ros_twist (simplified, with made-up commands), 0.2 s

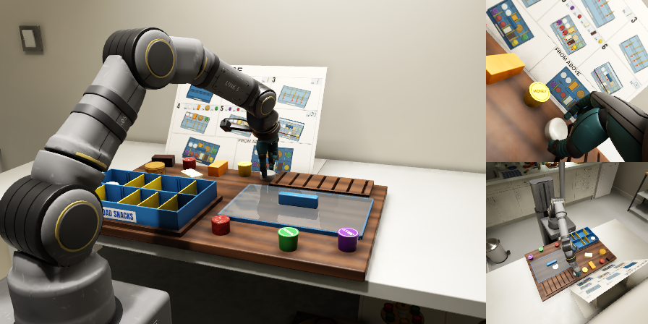R 627 -110 47, 0 0 -100, 100 0 0, 25, tips 12 13 105, 13 66 105, 5 36 62. Base. Camera -365 -441 406, 88 35 -31, 36 -93 -2

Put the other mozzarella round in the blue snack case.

twist: {linear: {x: 0.000, y: -0.003, z: -0.013}, angular: {x: 0.00, y: 0.00, z: 0.00}}
gripper: {position: 0.020}
thumb: {thumb_x: 0.000, thumb_y: 0.011, thumb_z: 0.000}
index: {index_x: 0.000, index_y: -0.019, index_z: 0.000}
middle: {middle_x: 0.000, middle_y: 0.000, middle_z: 0.000}
cmd_vel: {linear: {x: 0.000, y: 0.000}, angular: {z: 0.00}}
